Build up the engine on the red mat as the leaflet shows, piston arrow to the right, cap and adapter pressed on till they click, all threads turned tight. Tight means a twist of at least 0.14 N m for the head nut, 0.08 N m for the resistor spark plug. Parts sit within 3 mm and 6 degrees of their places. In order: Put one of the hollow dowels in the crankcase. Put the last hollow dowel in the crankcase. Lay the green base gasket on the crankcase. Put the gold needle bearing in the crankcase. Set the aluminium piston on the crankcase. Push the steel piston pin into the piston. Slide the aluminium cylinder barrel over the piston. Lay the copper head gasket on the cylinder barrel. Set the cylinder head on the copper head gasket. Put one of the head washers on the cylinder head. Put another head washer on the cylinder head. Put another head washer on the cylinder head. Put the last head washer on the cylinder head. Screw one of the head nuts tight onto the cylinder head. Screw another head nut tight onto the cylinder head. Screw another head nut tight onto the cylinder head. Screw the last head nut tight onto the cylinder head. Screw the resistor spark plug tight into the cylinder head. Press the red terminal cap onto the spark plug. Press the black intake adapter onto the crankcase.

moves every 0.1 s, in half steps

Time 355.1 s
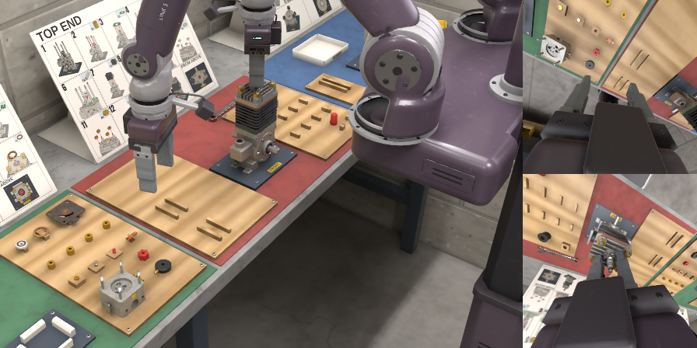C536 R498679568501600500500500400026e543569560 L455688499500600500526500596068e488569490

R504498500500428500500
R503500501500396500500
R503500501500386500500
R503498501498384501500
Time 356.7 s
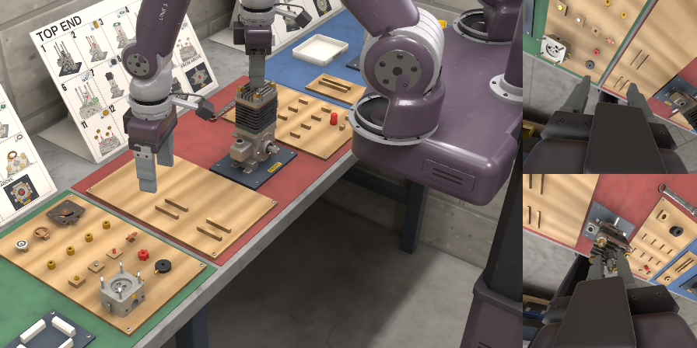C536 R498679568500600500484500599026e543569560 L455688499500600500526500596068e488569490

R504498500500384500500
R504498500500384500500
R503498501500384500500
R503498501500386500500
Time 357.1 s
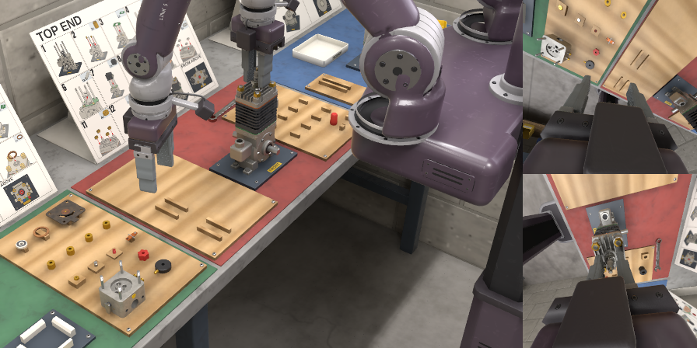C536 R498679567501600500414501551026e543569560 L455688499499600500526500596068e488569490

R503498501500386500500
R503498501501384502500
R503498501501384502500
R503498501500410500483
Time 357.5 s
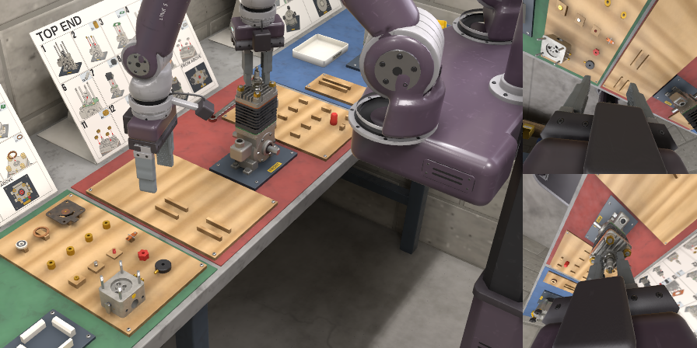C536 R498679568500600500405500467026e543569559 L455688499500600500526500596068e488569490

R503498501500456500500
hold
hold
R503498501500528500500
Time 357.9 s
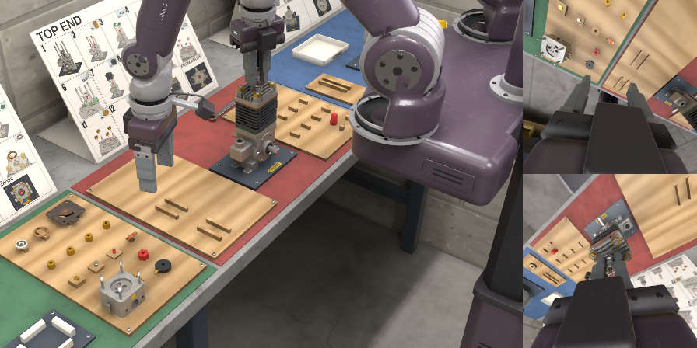C536 R498679567501600500414500450018e543569559 L455688499499600500526500596068e488569490

R503500501500574500500
R503500501500604500500
R503500501500614500500
R503500501500616500500
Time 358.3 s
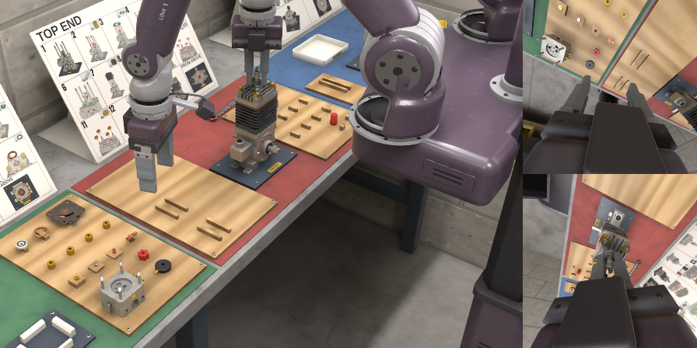C536 R498679567501600500401501516018e543569560 L455688499499600500526500596068e488569490

R503500501500616500500
R503500501500616500500
R503500501501616502500
R503498501501616502500
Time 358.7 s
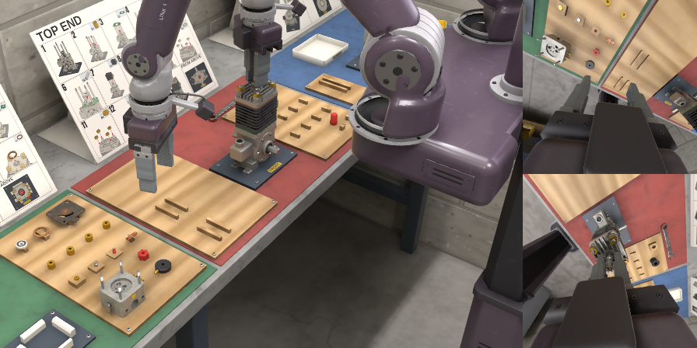C536 R498679567500600500449500586018e543569560 L455688499499600500526500596068e488569490

R503498501500616500500
R503498501500616500500
R503498501500614500500
R503498501498614501500
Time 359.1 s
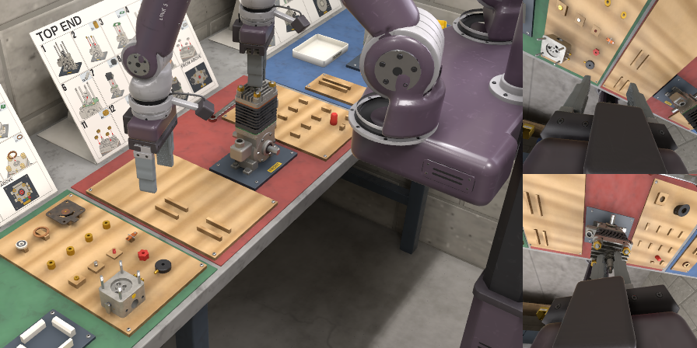C536 R498679568501600500532500595018e543569560 L455688499500600500526500596068e488569490

R503498501500616500500
R503498501500616500500
R503500501501616502500
R503500501501616502500
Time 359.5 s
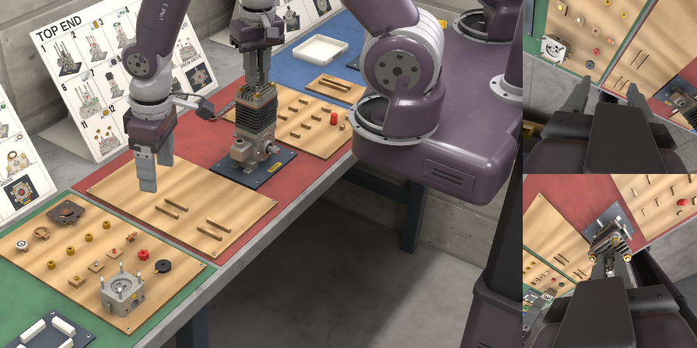C536 R498679567501600500593499536018e543569560 L455688499499600500526500596068e488569490

R503500501500616500500
R503500501498616501500
R503500501501616502500
R503500501500616500500
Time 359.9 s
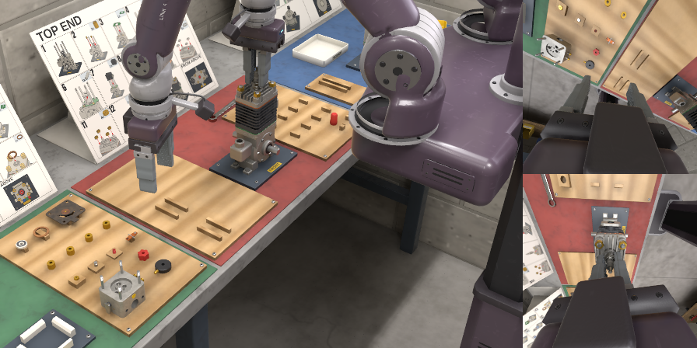C536 R498679567501600500587499452018e543569560 L455688499499600500526500596068e488569490

R503500501500616500500
R503498501501616502500
R503498501501616502500
R503498501500590500500
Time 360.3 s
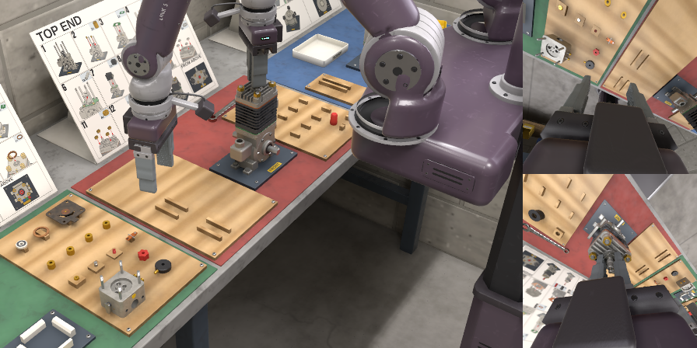C536 R498679567500600500519500402018e543569560 L455688499500600500526500596068e488569490

R503498501500542500500
R503498501500510500500
hold
hold
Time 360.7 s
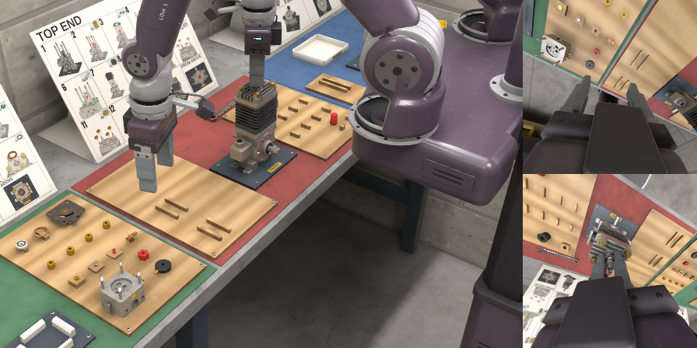C536 R498679567500600500500500400018e543569560 L455688499499600500526500596068e488569490

R503498501500500500510
R503498501500500500508
hold
hold
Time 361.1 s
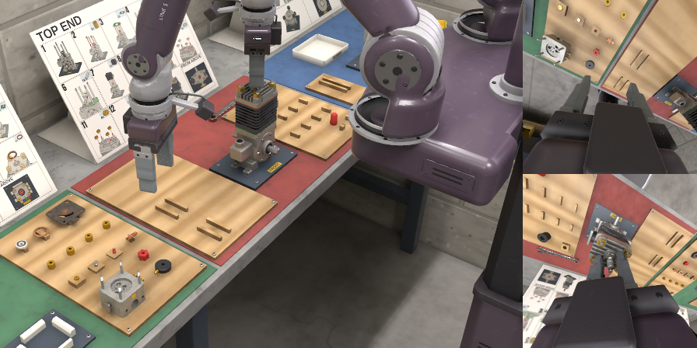C536 R498679568501600500500500400026e543569560 L455688499500600500526500596068e488569490

R504500500501474502500
R504500500501428502500
R503498501500396500500
R503498501500386500500
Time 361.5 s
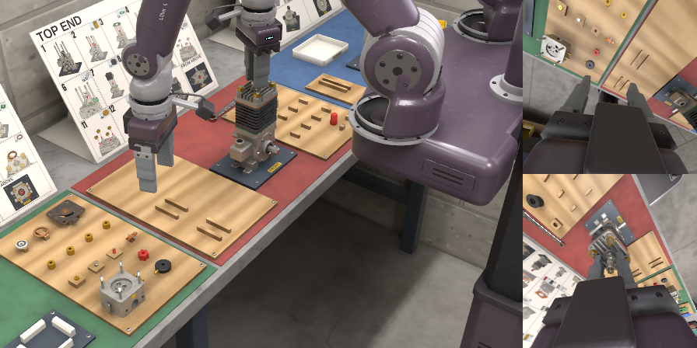C536 R498679568500600500554500416026e543569560 L455688499499600500526500596068e488569490

R503498501500384500500
R504498500500384500500
R503498501500384500500
R503498501500384500500
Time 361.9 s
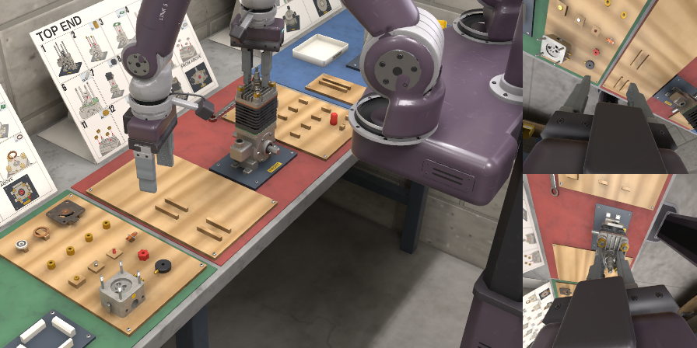C536 R498679568500600500599500487026e543569560 L455688499500600500526500596068e488569490

R503498501500384500500
R504498500500384500500
R504500500500384500500
R503500501500384500500
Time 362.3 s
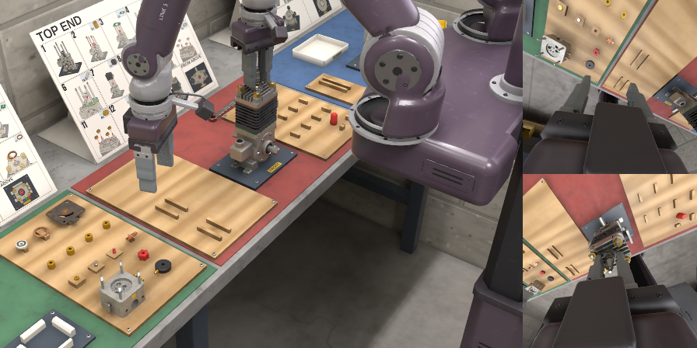C536 R498680567500600500573500568026e543569560 L455688499500600500526500596068e488569490

R503498501500384500500
R503498501500386500500
R503498501500386500500
R503498501500384500500
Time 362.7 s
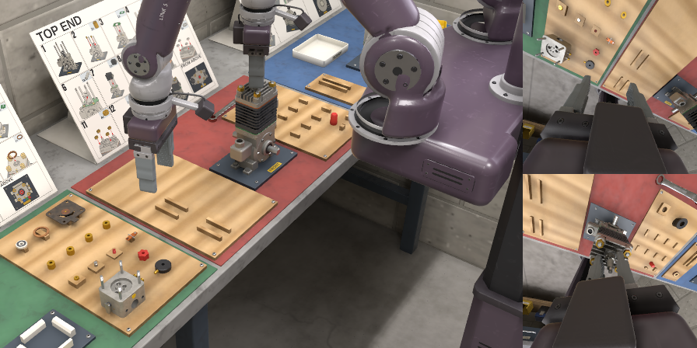C536 R498679567500600499495501600026e543569560 L455688499500600500526500596068e488569490

R503498501500384500500
R503498501501384502500
R503498501501384502500
R503498501500384500500
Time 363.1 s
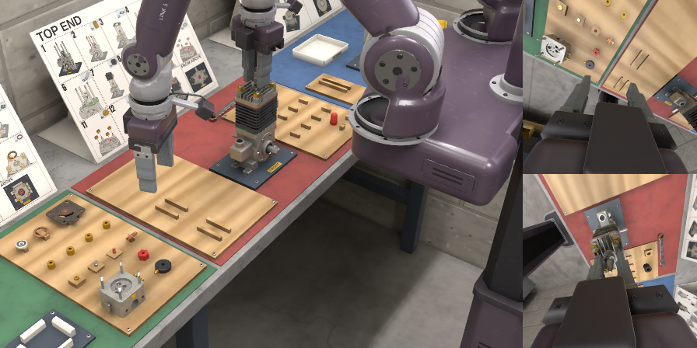C536 R498679567500600500420501560026e543569560 L455688499500600500526500596068e488569490

R503498501500384500500
R503498501501384502500
R503498501501386502500
R504500500500386500500
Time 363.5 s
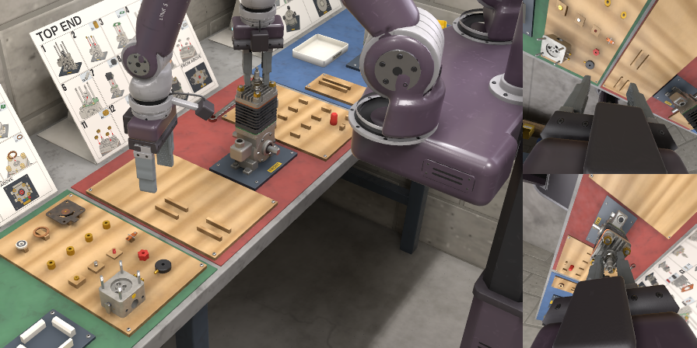C536 R498679568500600500402500478026e543569560 L455688499500600500526500596068e488569490

R504500500500410500483
R503498501500456500500
hold
hold
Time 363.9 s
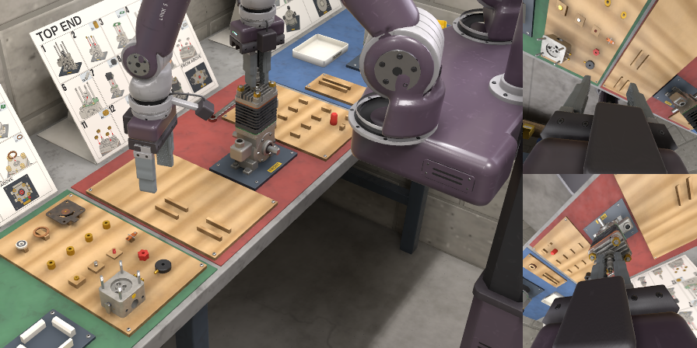C536 R498680567501600500414501450018e543569560 L455688499500600500526500596068e488569490

R503498501501526502500
R503498501501572502500
R503498501500606500500
R503498501500616500500
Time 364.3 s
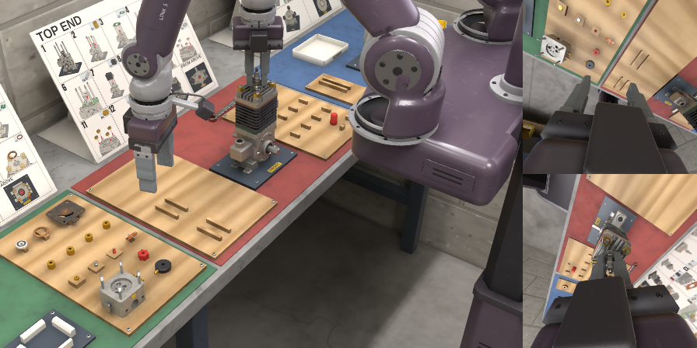C536 R498680567500600500400500505018e543569559 L455688499500600500526500596068e488569490

R503498501500616500500
R503498501500614500500
R503498501500614500500
R503498501500616500500
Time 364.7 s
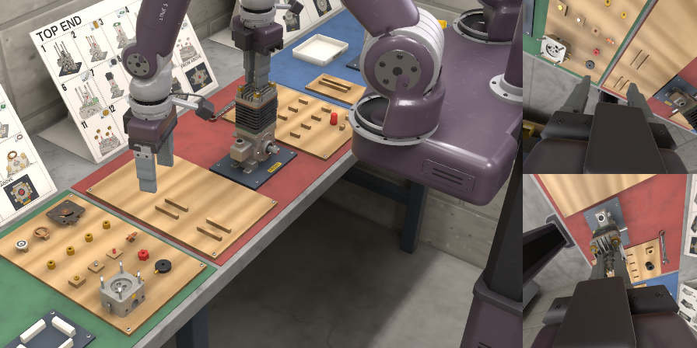C536 R498680567501600500439500579018e543569559 L455688499500600500526500596068e488569490

R503498501498616501500
R503498501500616500500
R503498501500616500500
R503498501500616500500
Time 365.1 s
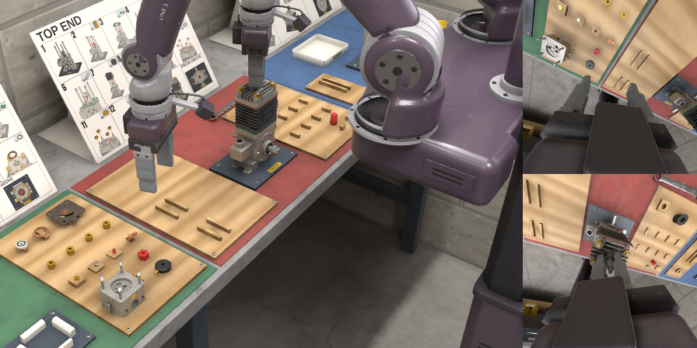C536 R498680568501600500522500598018e543569560 L455688499500600500526500596068e488569490

R503498501500616500500
R503498501501616502500
R503498501501616502500
R503498501500616500500
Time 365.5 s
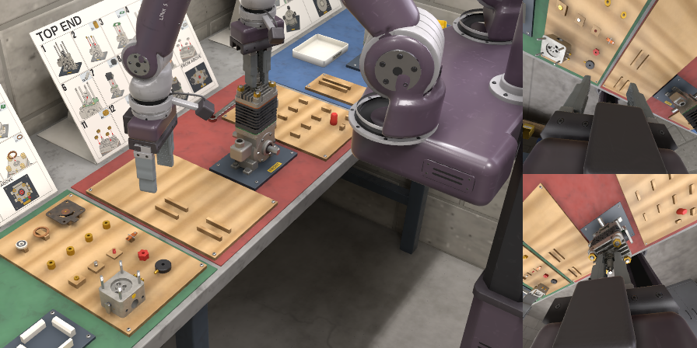C536 R498680568501600500589499546018e543569560 L455688499500600500526500596068e488569490

R503498501500616500500
R503498501501616502500
R502498499501616502500
R502498499500614500500
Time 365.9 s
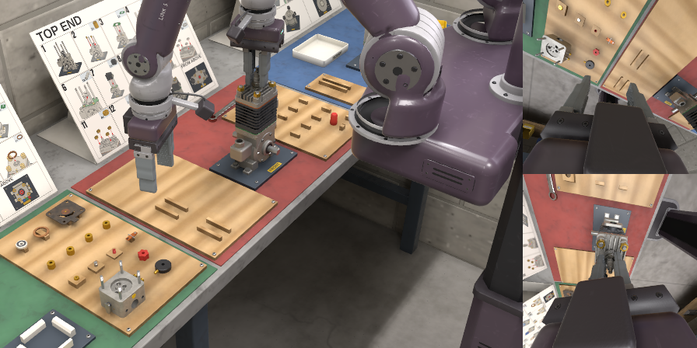C536 R498680568501600500592499461018e543569560 L455688499499600500526500596068e488569490

R502498499500614500500
R502498499501616502500
R503498501501616502500
R503498501500616500500
